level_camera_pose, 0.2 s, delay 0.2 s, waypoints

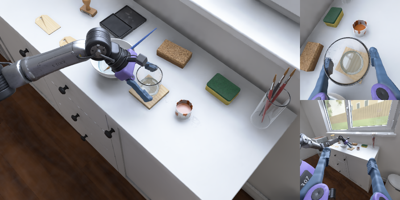R -43 521 -162, 10 7 99, 93 36 -12, 100. L 19 777 511, 69 72 -11, -16 0 -99, 100. Camera 1638, 2 87 50, 100 -2 0
R489630209510507599593536488100 L505694378569572489484500401100

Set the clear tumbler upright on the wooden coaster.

L503692378569572488484499401100
